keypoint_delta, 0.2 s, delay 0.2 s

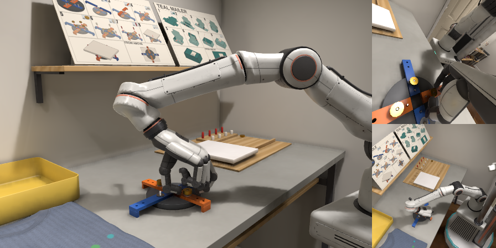R 6 332 772, 1 100 1, 100 -1 -1, 17, tips 24 39 154, 24 94 156, 9 62 104, -14 57 89, -30 55 82. Base. Camera 358, 0 18 98, 100 0 0

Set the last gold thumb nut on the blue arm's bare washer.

R500479500504500500495500500t500500500i500500500m500500500r500500504l501500502 B500500500
